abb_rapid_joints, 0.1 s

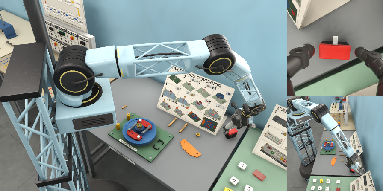R joints 7 82 13 63 2 39 -17, 851 68 63, -5 25 -97, 98 18 0, 72, tips 0 -49 176, 30 124 157, 0 47 178, -30 125 157. Torso joints 811. Base. Camera 132 -741 1151, 17 73 -66, 97 -22 0
MoveAbsJ [6.7,82.4,12.5,62.7,2.5,38.9,-16.8], vmax, fine, tool0;
g_MoveTo 72.4;
Set_thumb [0.0,-49.1,175.7];
Set_index [30.3,124.3,157.2];
Set_middle [0.0,46.6,177.7];
Set_ring [-30.3,124.8,156.8];
Set_torso [811.3];
Set_base [0.0,0.0,0.0];

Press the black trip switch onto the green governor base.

MoveAbsJ [6.6,84.1,12.5,61.2,2.4,38.7,-17.0], vmax, fine, tool0;
g_MoveTo 72.3;
Set_thumb [0.0,-48.6,175.2];
Set_index [30.3,124.3,157.3];
